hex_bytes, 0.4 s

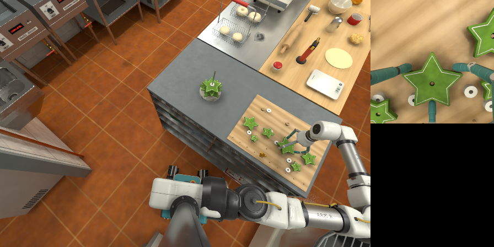R 612 995 240, 0 100 0, -23 0 -97, 88, tips 0 -50 200, 44 25 200, -44 25 200. Base. Camera 1024, -1 93 36, 100 1 0

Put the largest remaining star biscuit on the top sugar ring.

8037FF7FB80080080096380083C8007B27CE8018347E9800800800800
